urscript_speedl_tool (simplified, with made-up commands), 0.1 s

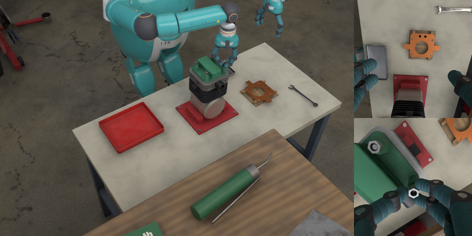R 184 1075 1244, 0 100 0, 100 0 -4, 6, tips 0 -14 146, 12 11 147, -12 7 147. L 381 1036 1418, 0 100 -1, 55 0 -83, 95, tips 0 56 145, 12 -56 147, -12 -56 147. Base. Camera 1374, 0 75 66, 100 1 0

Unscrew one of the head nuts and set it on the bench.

right: speedl(in_tool([-0.003, 0.000, -0.004, 0.00, 0.00, -1.67]), a=5)
right: rq_move(255)
right: set_thumb([0.000, 0.025, -0.006])
right: set_index([0.000, -0.023, -0.006])
right: set_middle([0.000, -0.018, -0.004])
left: speedl(in_tool([0.000, 0.000, 0.000, 0.00, 0.00, 0.00]), a=5)
left: rq_move(64)
left: set_thumb([0.000, 0.000, 0.000])
left: set_index([0.000, 0.000, 0.000])
left: set_middle([0.000, 0.000, 0.000])
set_base([0.000, 0.000, 0.00])
